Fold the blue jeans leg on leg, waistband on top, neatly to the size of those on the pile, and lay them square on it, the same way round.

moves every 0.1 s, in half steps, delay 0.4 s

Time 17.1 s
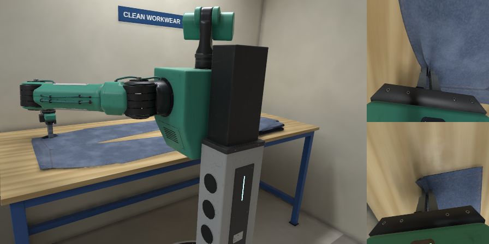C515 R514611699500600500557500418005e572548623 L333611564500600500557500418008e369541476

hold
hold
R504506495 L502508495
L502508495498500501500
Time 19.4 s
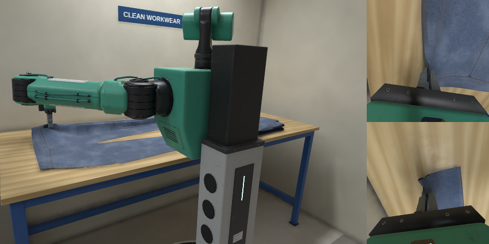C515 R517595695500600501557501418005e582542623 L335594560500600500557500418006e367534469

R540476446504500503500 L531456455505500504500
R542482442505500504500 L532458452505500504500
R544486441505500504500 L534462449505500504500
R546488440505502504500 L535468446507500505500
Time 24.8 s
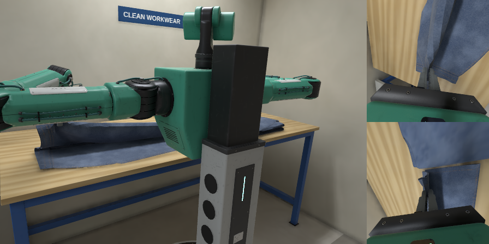C515 R565583626479593529554536424005e660533568 L374576505480593530553536423006e385536395

R523534470507500505500 L518544470505498506500
R521534476506500503500 L518544473505500504500
R518532479505500502500 L514542475505500504500
R517532480504500503500 L511540478505500504500
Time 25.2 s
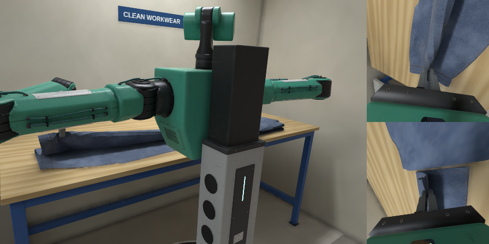C515 R570589618476591535552542426005e665531554 L379585497476591535552542426006e394539384

R516532483504502503500 L510538481504500503500
R513530486504502503500 L508534485504500503500e499502503
R511526487504500503500e499506507 L507530487504500503490
R511522490 L506526490
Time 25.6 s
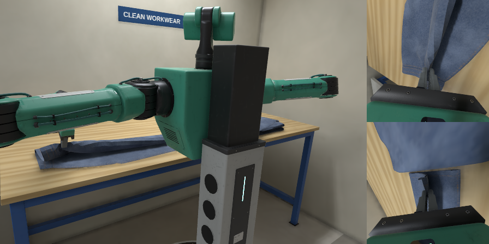C515 R574596613473589538551546428005e667528544 L383594492473588538551547427006e402539377

R507520492 L506522490
R506516495501500502500 L505518493501500502500
R506514495503500501500 L503516494
R506512495 L502512495
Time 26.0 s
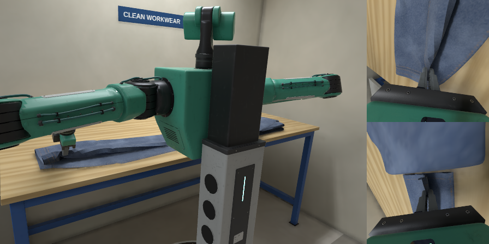C515 R576602610472587540550549429005e668527540 L384601490472587541550549429005e406539374

R504510495 L502510495
hold
hold
hold
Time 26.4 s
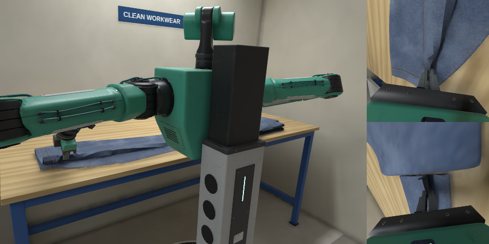C515 R577605609471587541550550429005e668527539 L385605489471587541550550429005e407538373

hold
L501502497
hold
L499502498
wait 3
R502500499501500502526 L501502497501500502525
hold
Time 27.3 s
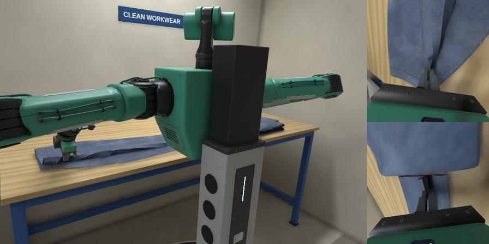C515 R577606609471587541550550429005e668527539 L385606488472587541550550429005e407538373

R504502498500500500500
hold
L501500497499500498500
R503500496499500498500 L502500495
R505500493495500496500 L505500493496500497500
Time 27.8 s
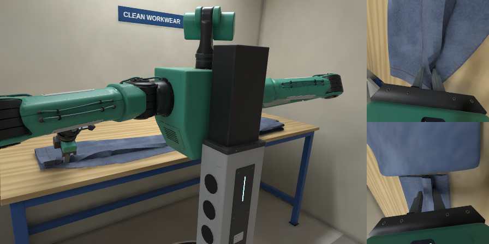C515 R577606609471586541549551429031e668527539 L385606488471586541549550429031e407538373

R506500490493500495500 L507500492493500495500
R508500489490500494500 L508500489490500494500
R509498486489500492500 L509500486489500492500
R513496482486500491500 L511498483486500491500
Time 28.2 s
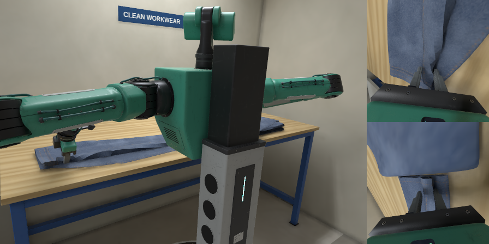C515 R577606609472587541550550429031e668527539 L385606488472587541550550429030e407538373

R516494478483500489500 L513496477483500489500
R519494476479500486500e495506534 L518492473481500485500
R523492470478500484500e494508532 L522490468478500484500
R526490464477500482500 L525488465476500483500
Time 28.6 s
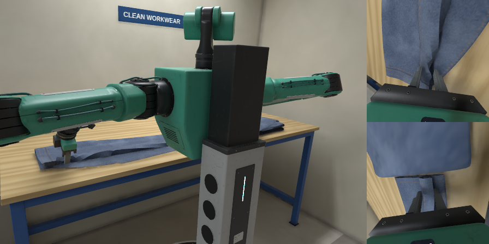C515 R578605607476591535552542426031e668526540 L386605486476591535552543426030e406537374

R528486463475500482500 L527486461475500482500
R522480468476500483500 L524480467477500482500
R514472479479500486500 L514472479479500486500e463508528
R506462490486500489500 L505462488484500490500
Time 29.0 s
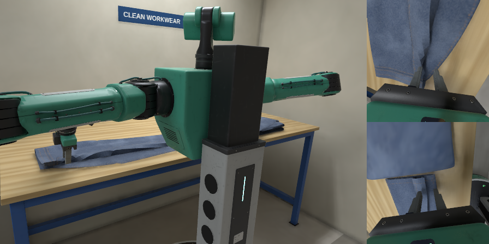C515 R582603602485597521555526421031e668525542 L390604481485597521555526421030e404537375

R500452500489500492500 L502450495489500492500
R496446502492500493500 L501444497492500493500
R493446504493500495500 L500444500494500497500
R492452506 L499452503494500497500
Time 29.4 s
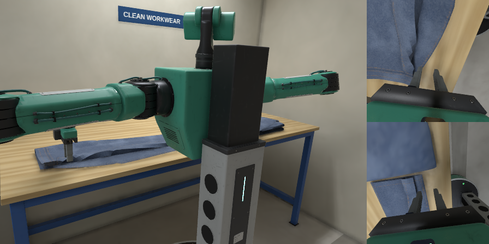C515 R586599595497600504557505418031e667524545 L395599474497600504557505418030e401537377

R492460506496500497500e486520552 L499462503
R496468505 L498470501497500499500
R497476504499500498500 L498476501497498499500
R498486501499500498500 L500484500
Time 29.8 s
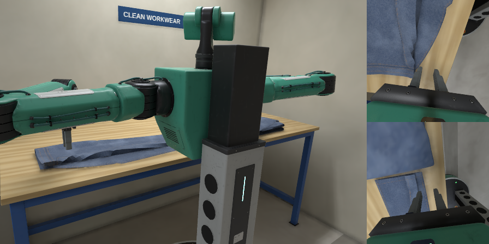C515 R585587596502600497557496418031e666526550 L395587474502600498557497418030e398538381

hold
hold
hold
hold
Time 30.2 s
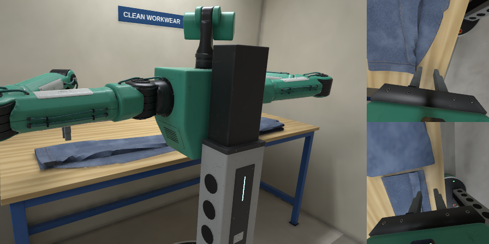C515 R583579597503600495557494418031e665528554 L394579475503600495557494418030e395537383

hold
R502502499
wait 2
R502502499 L499500498
R500502500 L497500499 B499499500
R498502501 L496502500 B498498500
R496502500 L494502501 B497498500
R492502502 L492500502 B495497500
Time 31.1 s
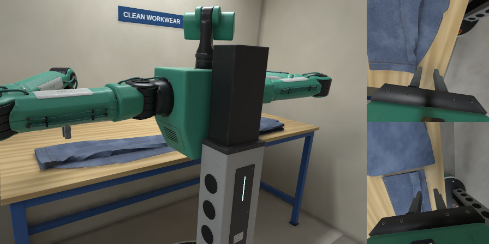C515 R583578597504600495557494418031e664528555 L394578475503600495557494418030e394537384

R488500504 L488500502 B494496500
R488500504 L488500502 B493496500
R487502505 L485502506 B493495500
R482502505 L480502506 B492494500
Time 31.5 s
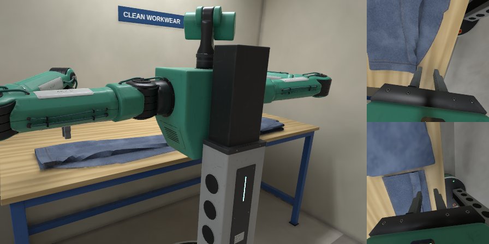C515 R583579598504600495557494418031e665528556 L394578475503600495557494418030e395537384

R480502506 L480502506 B491494500
R480502508 L479500507 B490493500
R477500507 L476500506 B489492500
R477500507 L475502508 B488492500
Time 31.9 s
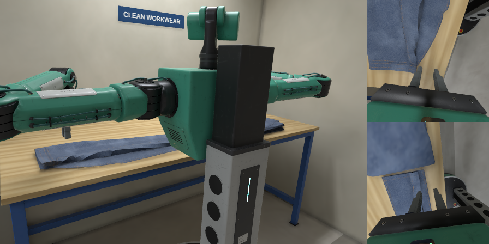C515 R583578597504600495557494418031e667529559 L394578475503600495557494418030e397537384

R475502508 L475502508 B488492500
R473502509 L473500509 B487492500
R472502510 L472500510 B487491500
R473500509 L471502508 B487491500
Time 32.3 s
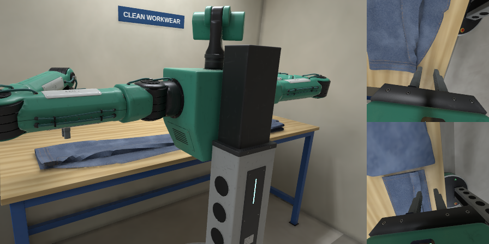C515 R583578598504600495557494418031e668531565 L394578475503600495557494418030e400537384

R472502510 L472502510 B486491500
R472502510 L470500511500502500500 B486491500
R471500508 L469500509 B486490500
R471500508 L470502511500500500500 B486490500
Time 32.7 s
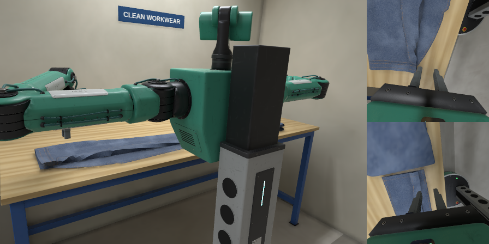C515 R583578598504600495557493418031e670533570 L394578475503600495557494418030e404536384

R472502510 L472502510 B486491500
R472502510 L472500508 B487491500
R471500508 L471500508 B487491500
R472502510 L471502513 B488491500
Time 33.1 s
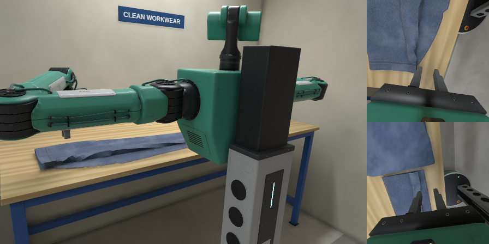C515 R583578597504600495557493418031e672535576 L394578475504600495557494418030e408536385

R470504516 L470504516 B489492500
R468504517 L468504517 B489492500
R471502513 L471504513 B489493500
R477498507 L478500509 B489493500
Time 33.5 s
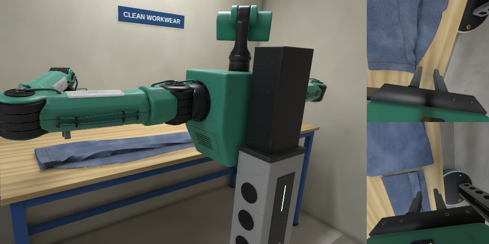C515 R584578596504600495557494418031e672537580 L394578474504600495557494418030e412535386

R480496506 L480496506 B490493500
R485498506 L482496505 B491494500
R485500506 L485498506 B492495500
R485500506 L485500506 B492496500
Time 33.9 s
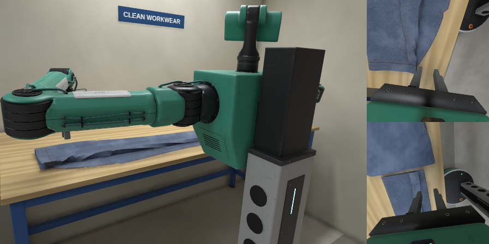C515 R583579598504600495557493418031e671540585 L393579476504600495557493418030e415535389

R488498504 L488498504 B494496500
R492498502 L492498502 B495497500
R495498503 L495498503 B496497500
R496500500 L496498502
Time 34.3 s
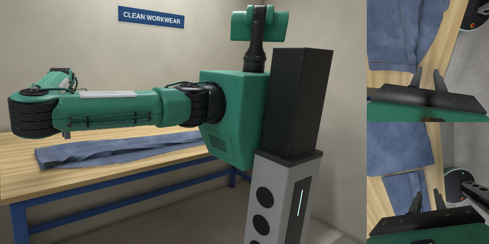C515 R583579597504600495557493418031e671541587 L394579475504600495557493418030e418535389

L497498499 B499499500
hold
R500498500
R502498499
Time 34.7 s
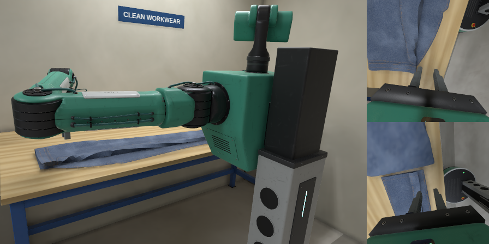C515 R583579597504600495557493418031e671542587 L394579475504600495557493418030e419535390

hold
hold
R500498500 L505498506500500500503
R499498503 L509498513
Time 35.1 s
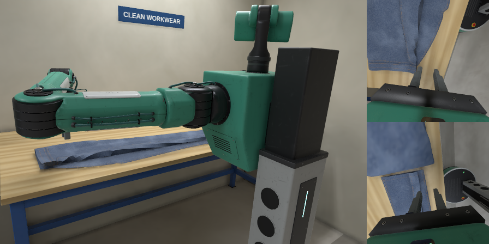C515 R583579597504600495557494418031e671542587 L394579475504600495557493418030e420535390

R500500504 L512498519
R500500504 L516500523
R498502505 L520500530
R495502507 L524500537
R494504510 L529502548
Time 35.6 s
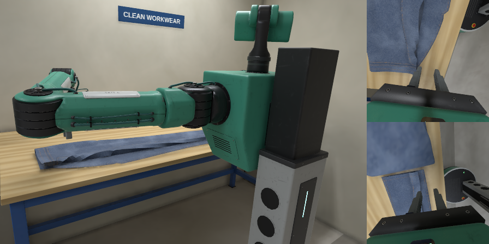C515 R583579598504600495557494418031e671542588 L395579477504600495557493418033e419535391

R494508510 L534506557
R493512513 L537510562501500502500
R492514515 L539512567
R492518515501500502500 L541516571
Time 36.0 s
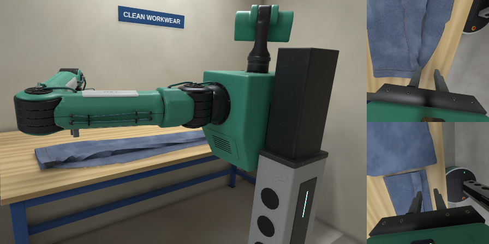C515 R582579599504600495557494418031e670542588 L399579485504600495557493418033e417535396

R492522515 L540520574e479500569
R492526515 L539522572
R491528514 L539524570503500501500
R491528514503500501500 L535526563
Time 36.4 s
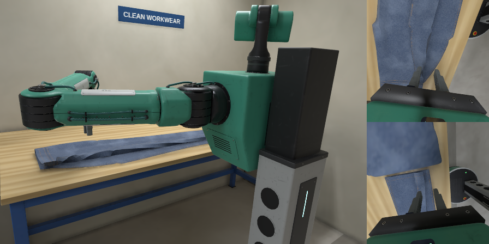C515 R580582603504600495557494418031e668543590 L407582499503600495557494418033e412536407

R493528513 L532526558
R494530510 L526530550
R495532507 L522536543
R495532507 L517536534
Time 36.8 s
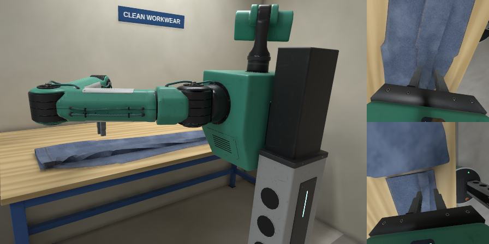C515 R578589606503600495557494418031e667545590 L416588515503600495557494418033e409537423

R496528505 L514532527
R497522504 L512526519
R499518503 L509520513
R500514500 L507516510e500500518
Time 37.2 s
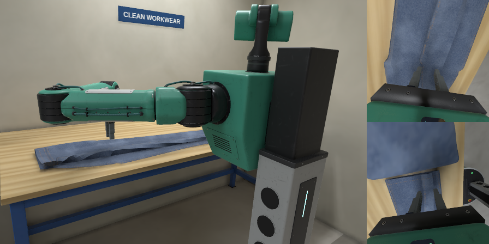C515 R577596609503600496557495418031e665547591 L421595526503600495557494418033e408540434

R500510500 L505512509
hold
hold
R499498498 L501498497
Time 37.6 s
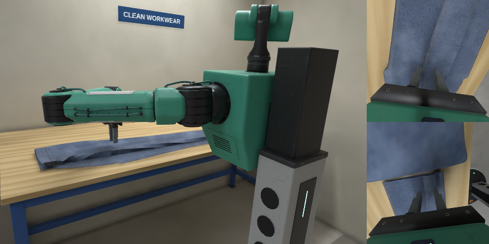C515 R576601610503600496557495418031e665549591 L423601530503600495557494418033e408542440

hold
hold
hold
R501496497
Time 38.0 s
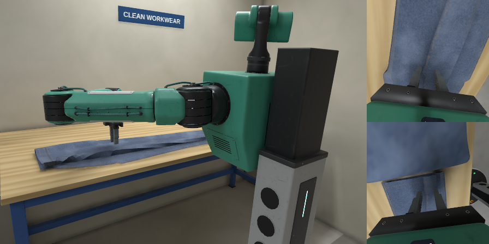C515 R576602610503600496557495418031e664550591 L424602531503600495557495418033e408542441

R499494498 L500496500
hold
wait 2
R503504496 L501504497
R503510496 L503510496
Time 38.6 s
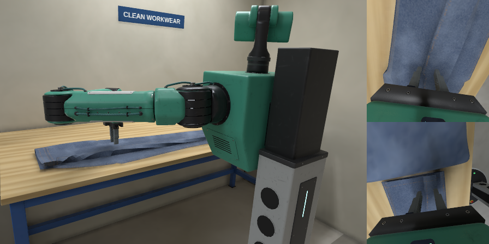C515 R576602610503600496557495418031e664550591 L424602531503600496557495418033e408542441

R503516496 L501518497
R503522496498502501500 L502522499
R501520497 L502518499
R501512497 L501512497
R501504497
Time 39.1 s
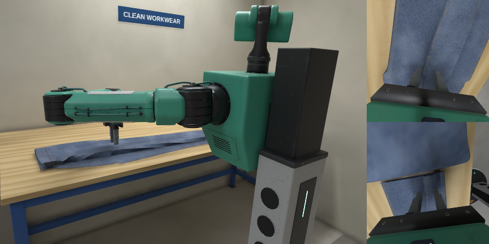C515 R576603610503600496557495418031e664550591 L424603531503600495557495418033e408542441

hold
hold
hold
L502500499
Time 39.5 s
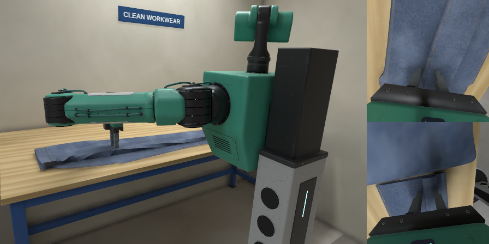C515 R576607610503600495556494418031e665552591 L424607531503600495557495418033e408544441

R501500497 L501502497
hold
R501502497 L501500497
L502500499
L500502500
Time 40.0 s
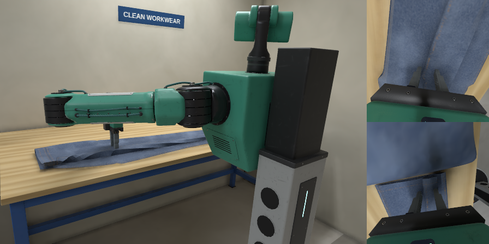C515 R576607610503600495556494418031e665552591 L424607531503600496557495418033e408544441

R499500498
R499502498 L501500497
L501500497
R502500499 L501502497
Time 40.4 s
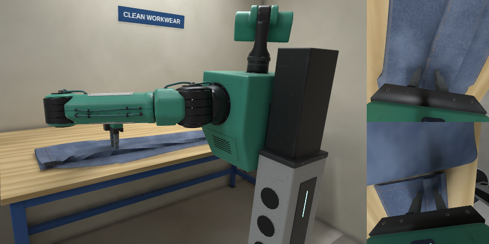C515 R576608609503600495556494418031e665552591 L424608531503600496557495418033e408544441

R502500499
hold
R501500497500500500497 L502500499
R501500497500500500509
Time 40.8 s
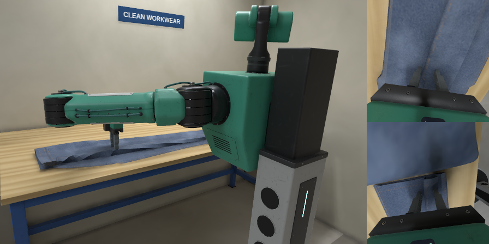C515 R576608609503600495557494418031e665552591 L424608531503600496557495418033e408544441

hold
hold
hold
hold
R502498499500500500497 L501500497500500500497
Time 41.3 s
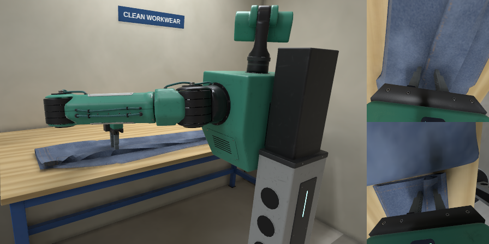C515 R576609609503600495556494418030e665552591 L424609531503600496557495418033e408544441

R503500496
R503500496503500501497 L502500495500500500497
R502498495 L503498494
R502498495500500500497 L503500494501500502497
R503500496 L503500494
R504500495500500500497 L503500494500500500497
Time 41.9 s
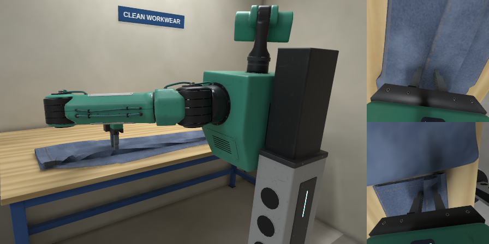C515 R576609609503600495556494418027e665552591 L424609531503600495557494418031e408544441

hold
R503500496500500500497 L503498496500500500497
R502500495 L503500494
R503498494500500500497 L503500494500500500497
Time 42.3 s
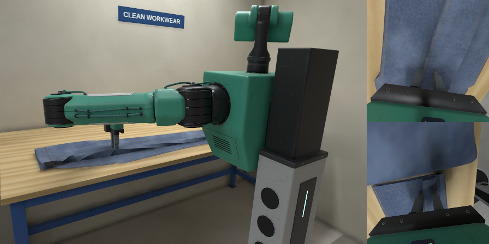C515 R577609609503600495557495418022e665552590 L425609530502600496557495418025e408544440

R504498495 L503500494
R504500495500500500497 L503498494500500500497
hold
R503498496500500500497 L503500496500500500497
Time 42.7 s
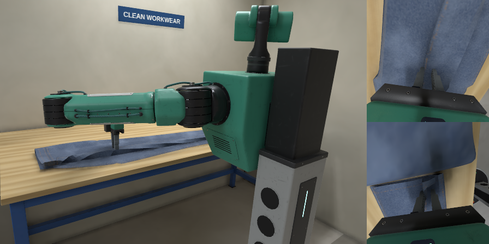C515 R577609608503600495557495418016e666552590 L425609529503600496557495418019e408544440

hold
R501500497500500500497 L501500497500500500497
L501498497
L501498497500500500497
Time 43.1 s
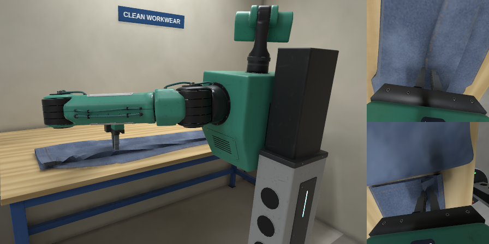C515 R578609607503600495557495418011e667552590 L426609528503600495557495418014e408544439

hold
hold
hold
hold
